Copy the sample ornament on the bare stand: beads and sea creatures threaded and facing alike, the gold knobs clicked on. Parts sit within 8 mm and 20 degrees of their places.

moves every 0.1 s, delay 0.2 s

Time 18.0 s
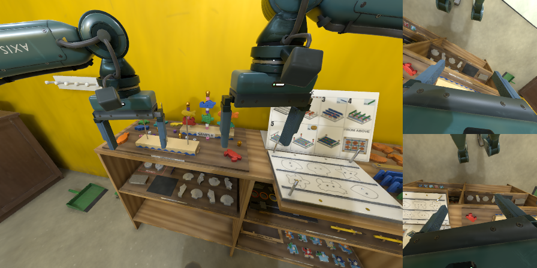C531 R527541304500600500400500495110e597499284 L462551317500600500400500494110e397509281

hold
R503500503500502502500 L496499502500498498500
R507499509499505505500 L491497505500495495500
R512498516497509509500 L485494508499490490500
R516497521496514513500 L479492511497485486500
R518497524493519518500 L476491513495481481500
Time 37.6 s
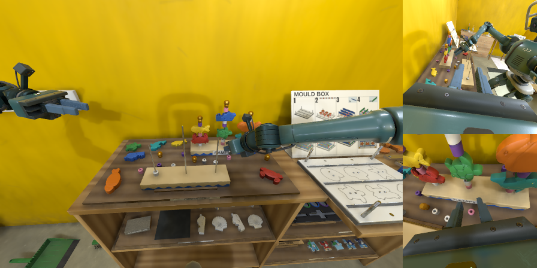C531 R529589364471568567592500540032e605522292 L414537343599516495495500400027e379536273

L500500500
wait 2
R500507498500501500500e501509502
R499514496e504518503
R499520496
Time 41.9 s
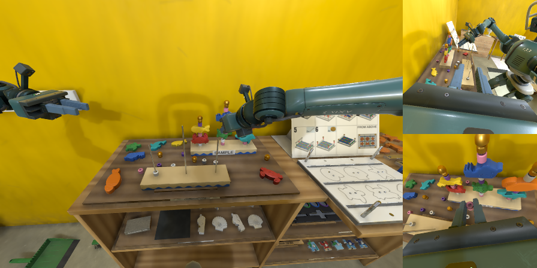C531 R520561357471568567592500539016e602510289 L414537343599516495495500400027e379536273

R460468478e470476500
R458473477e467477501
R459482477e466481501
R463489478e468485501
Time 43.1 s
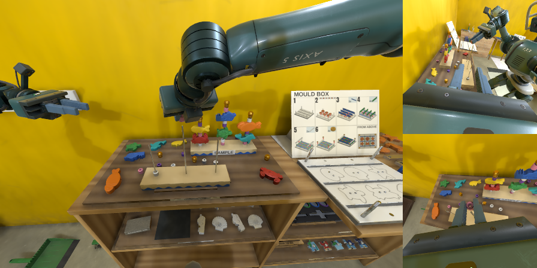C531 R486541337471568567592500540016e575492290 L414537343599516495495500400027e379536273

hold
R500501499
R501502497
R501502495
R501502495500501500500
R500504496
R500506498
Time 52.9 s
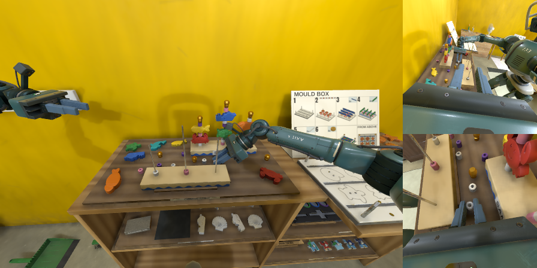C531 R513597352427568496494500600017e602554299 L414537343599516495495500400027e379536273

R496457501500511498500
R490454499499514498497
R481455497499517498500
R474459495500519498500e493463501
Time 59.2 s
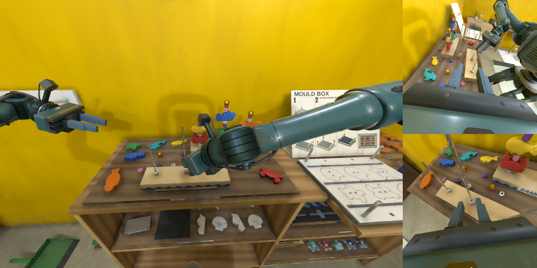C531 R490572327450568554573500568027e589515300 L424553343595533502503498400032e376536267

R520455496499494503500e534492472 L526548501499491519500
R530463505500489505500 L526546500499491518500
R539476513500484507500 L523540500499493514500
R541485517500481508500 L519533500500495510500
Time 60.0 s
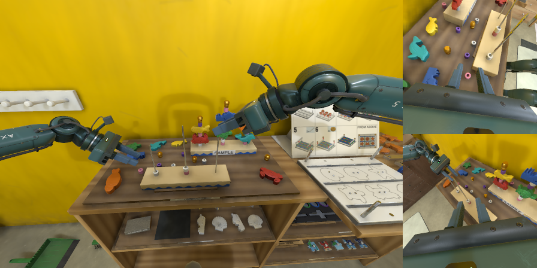C531 R513547331426558534547509588027e618523279 L442586343572567517523500403032e375535265

R545489519505475515500
R545488518506476516500
R545489518506479516500
R545489519505481515500
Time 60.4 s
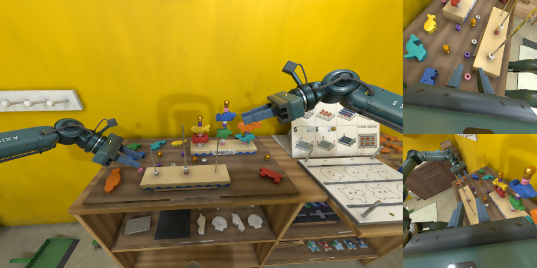C531 R532542339409541508513509599027e623541276 L443588343571568517523500403032e375535266

R542491518504484513500
R536492516504488510500
R527494512503492507500
R519496509501494504500
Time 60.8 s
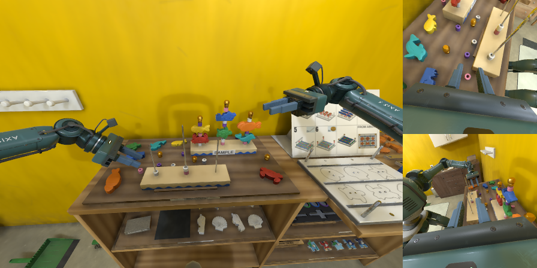C531 R551538347403521487487503599027e619546283 L443588343571568517523500403032e375535266

R510498505
hold
hold
hold
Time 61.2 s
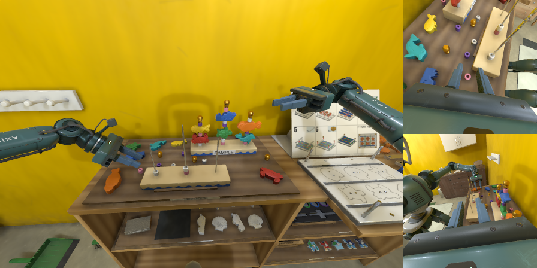C531 R559536350403516481480500598027e614546289 L443588343571568517523500403032e375535265

hold
hold
R500500500501500500500 L500507500
Re502496498 L500515499499500500500
R500500501500500500500 L499521499
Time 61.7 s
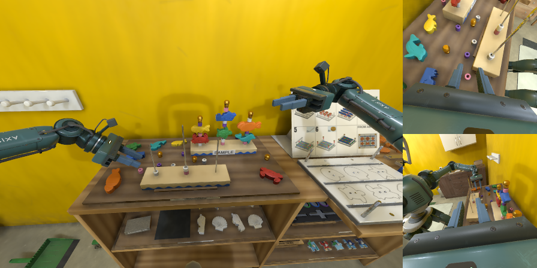C531 R559536350403516481480500598027e614546289 L443588343571568517523500403032e375535266

L500521499
R499500500 L500518500
L500512500
L500506500
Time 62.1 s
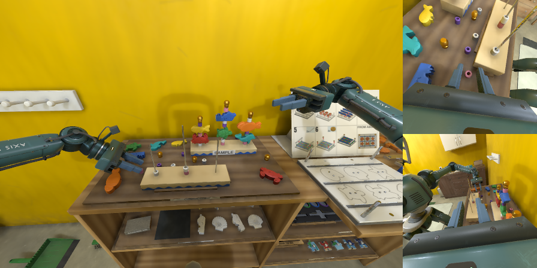C531 R559537351403516481480500598027e614545289 L443594343571568516523499403032e375538267

L500503500
hold
hold
L499500500500500500497
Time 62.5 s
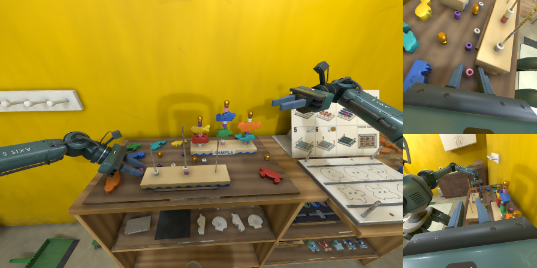C531 R558536350403516481480500598027e614545289 L443599343571568516523499403032e375540267

hold
L500500500500500500497
hold
L500500500500500500497
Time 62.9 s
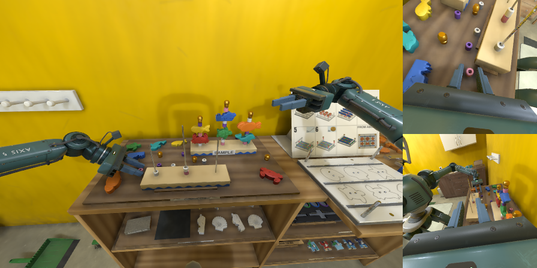C531 R558536350403516481480500598027e614545289 L443599343571568516523500403029e375540267

hold
L500500500500500500497
hold
L500500500500500500497
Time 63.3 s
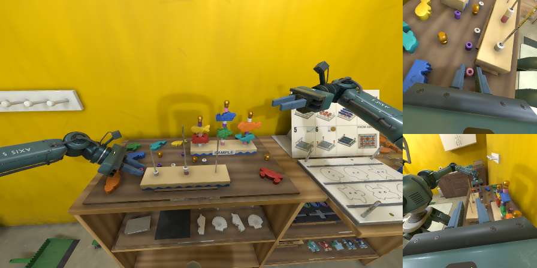C531 R558536350403516481480500598027e614545289 L443599343571568516523500403023e375540267

hold
L500500500500500500497
hold
L500500500500500500497
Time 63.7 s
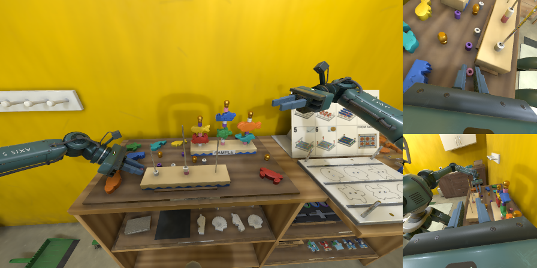C531 R558536350403516481480500598027e614545289 L443599343571568516523500403017e375540267

L500500500500500500497
L500500500500500500497
L500500500500500500497
L500500500500500500497
L500499500
L500491500
L502481500500499500497
L506469500500497501500e499485495
L511461499500496501500e500480495
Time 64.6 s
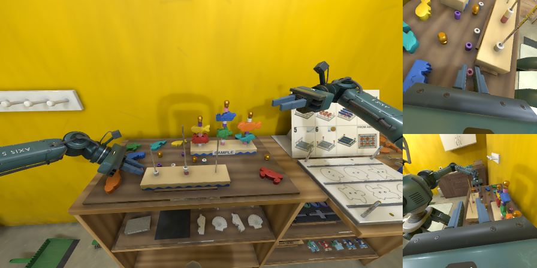C531 R558536350403516481480500598027e614545289 L443598343571568516523499403016e375539267

L515454500500493501500e501477495
L518450500499490501500e502475494
L519448500499488501500
L519447500499487501500
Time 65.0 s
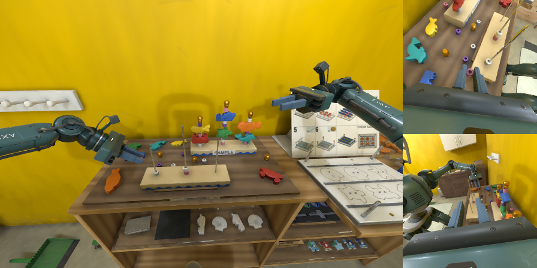C531 R558537350403516481480500598027e614545289 L447582343569569521529500404016e375532265

L518447501500486501500
L519448501500485501500e511466496
L520449500500485500500e515463496
L523450500500484500500
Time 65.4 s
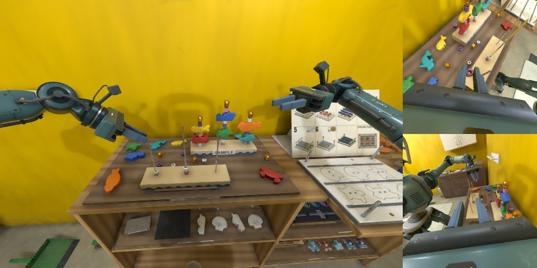C531 R558536350403516481480500598027e614545289 L455560343563570533547500412016e377520263

L530458500500484499500
L540467500501484499500
L547481499501485499500
L552492498501487499500e542465509
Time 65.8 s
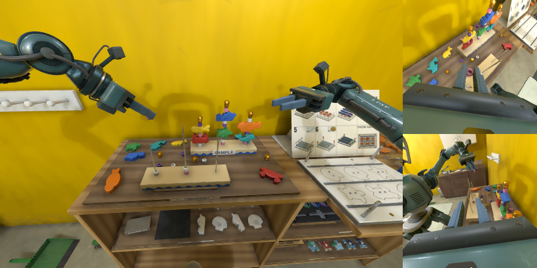C531 R558536350403516480480500598027e614545289 L465539344554570547565501424016e385505262

L553504498501490498500e542475515
L553512497501493498500e543481518
L551521497500496499500
L548527497
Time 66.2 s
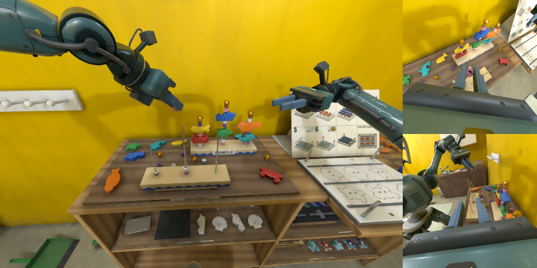C531 R558536350403516481480500598027e614545289 L486535343545569557578501438016e402490265

L542530498
L535528498
L525521498
L517514498
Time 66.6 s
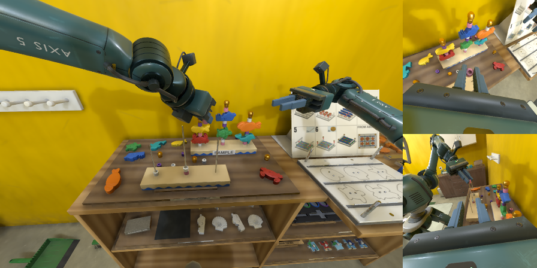C531 R558537350403516481480500598027e614545289 L506545342543569559580501440016e421484272

R500500500 L508507499
hold
L500500500
hold
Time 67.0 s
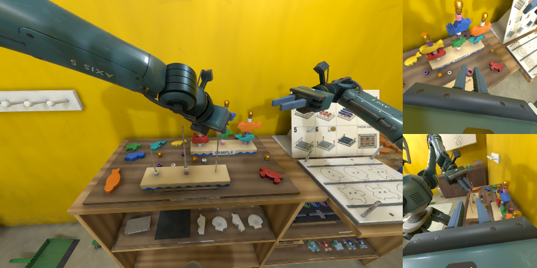C531 R558537350403516481480500598027e614545289 L514552341543568559580501440016e431483274

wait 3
L499501499
L499502497
L500503496
L500503495e499501500
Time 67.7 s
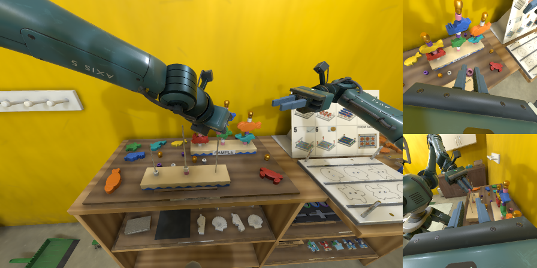C531 R558537350403516481480500598027e614545289 L514552341543568559580500440016e431483274

L500504495e497502502
L499504495499500499500e497502502
L500504496e498501502
L500504498e500501502
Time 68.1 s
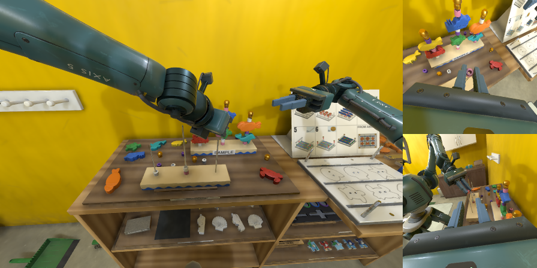C531 R558536350403516481480500598027e614545289 L514553339543568559580501440016e431483274

L500505499e501501502
L500506499e502501501
L500506499e503501501
L500506500e503501502
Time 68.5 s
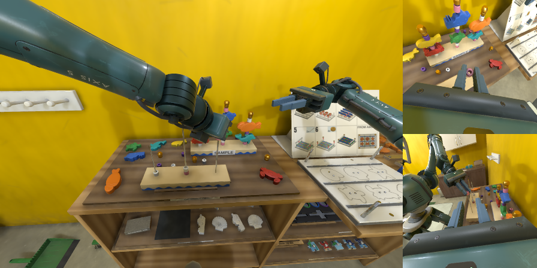C531 R558537350403516481480500598027e614545289 L514556338544568558580499440016e430483275

L500506500e503501502
L500505500e502501502
Le501501501
hold
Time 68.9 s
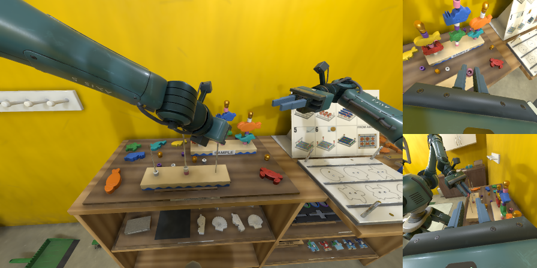C531 R558537350403516481480500598027e614545289 L514558338544568558580499440016e431484275

hold
L500508501
L500517501501499500500
L500527500
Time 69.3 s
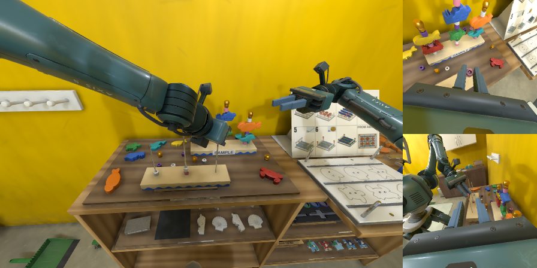C531 R558537350403516481480500598027e614545289 L514559338544568558580499440016e432484276

L500531500
L500534500
L500533501e499524523
L501533500e501525522
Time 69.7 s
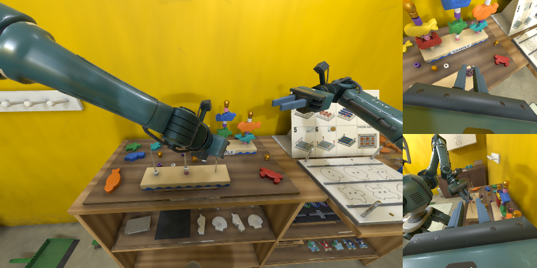C531 R558537350403516481480500598027e614545289 L514570338543568559581500441016e432489282

L501533500e501526521
L500530500e500525518
L500525500
L500518500
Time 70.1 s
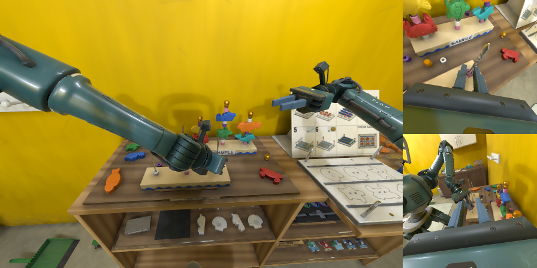C531 R558537350403516481480500598027e614545289 L515584338543568559581500441017e432499291

L500512500501500500511
hold
L500502500
hold
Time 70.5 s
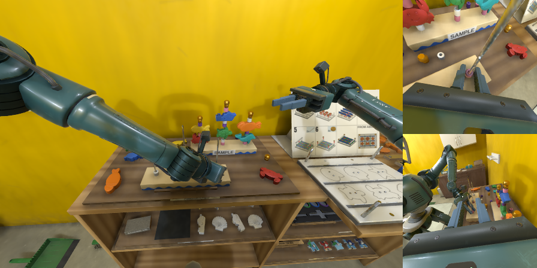C531 R559536350403516481480500598027e614545289 L515591338543568560581500441025e432507296

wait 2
R500507498502501496540 L496493495499500501500
R499515496505501491540 L491487489
R499524494509502485540 L485482485499502500500e483481485
R500530494512502479540 L478482483499503499500e473484482
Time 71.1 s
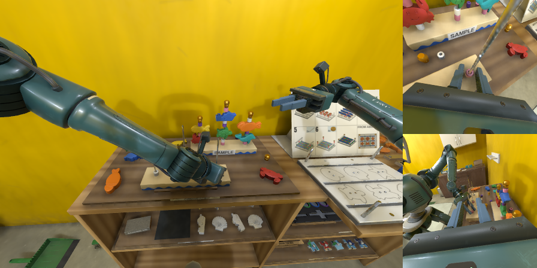C531 R558538350403518481481499598034e615545288 L514591337543568559581500441027e431506296

R501533493514502474539 L468481482500505498500e451496480
R501532493515501472500 L460481480501508497500e431512477
R501530494515501471500 L455480480501510495500e422519467
R503528495514500470500 L454480479501511495500e426519456
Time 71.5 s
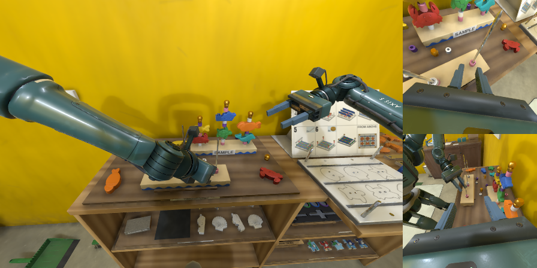C531 R558549348412547489481489598070e619543283 L505583331546568557578499438027e419501289

R504525496512499472500 L459482480501512495500e439516450
R504521496510499475500 L464484482501512495500e458503448
R504518497508499479500 L469486485501510495500e476489450
R504513497507499483500 L476487489501508496500e484492461
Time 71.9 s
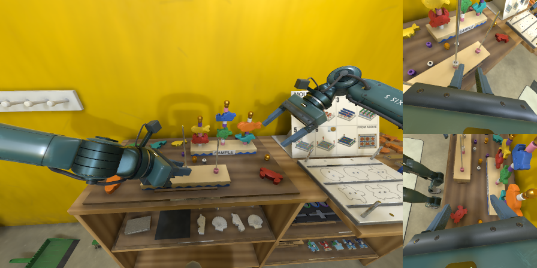C531 R559561345439579502474478594091e622540279 L486575322559563550568495426027e389509272

R503511498505499487500 L481490493502506497500e481511471
R502509499504499488500 L483492495502506497500e475531477
R501509498503499488500 L483492493501506497500
R501509498504498487500 L481491492501507497500
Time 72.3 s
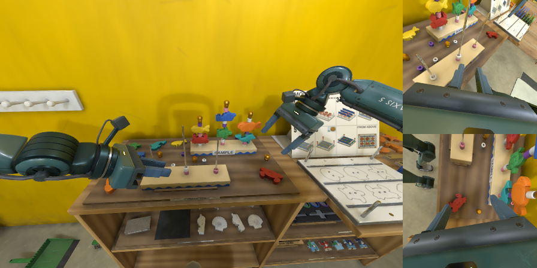C531 R561567344461592510466476591091e621538279 L475569317569558544558493419027e379509254

R503514497505498482500 L472487493502510496500
R505520495506497475500 L461481496503514493500
R505523493507497469500 L454477503504517491500
R506524493507497468500 L454476511505517490500
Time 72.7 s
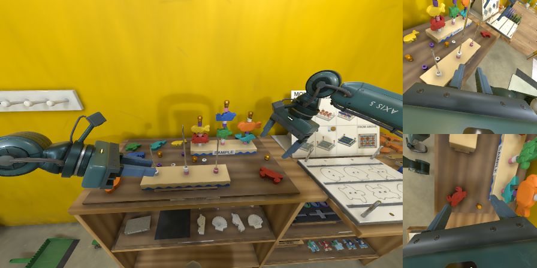C531 R561572343480597515459478589091e620537281 L466565314576554537549491413027e368528243

R505524493505497470500 L457475520505516489500
R504524493504498473500 L459476527505515489500e503494521
R502520494502498480500 L460477531505514490500
R502515495501499487500 L460478532504513491500
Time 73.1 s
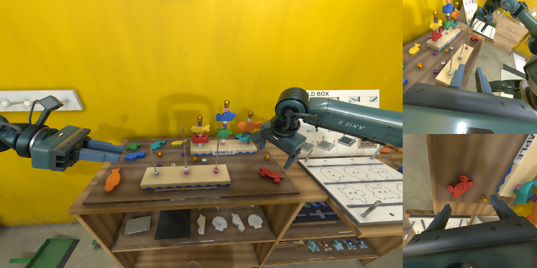C531 R564582340522594524448490585091e615535287 L447555317589540521526492404027e366538238

R501509497500500493500 L461477532504511491500
R500503499 L461478532504510492500
L463481530503508493500
L467483527502507495500
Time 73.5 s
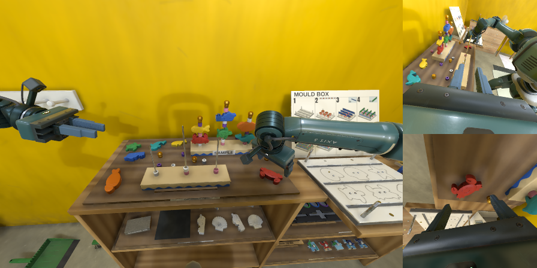C531 R564588338541587527445499584091e610536293 L432547329596527507509495401027e369534252

L475487521502505497500
R500500500 L483491515501503498500
L492495508
L498498504
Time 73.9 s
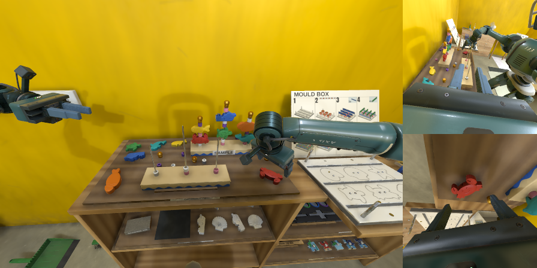C531 R564588338542587527445500584091e609536293 L416538341598517496496500400027e377532269

L500499501500500500500
hold
R500501500
R500506499500499500500
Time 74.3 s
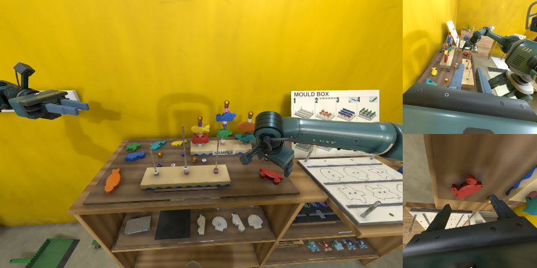C531 R564588338542587527445500584091e609536293 L413537343599516495495500400027e380532273

R501513498
R501520498501499500500
R500522499
R500519500
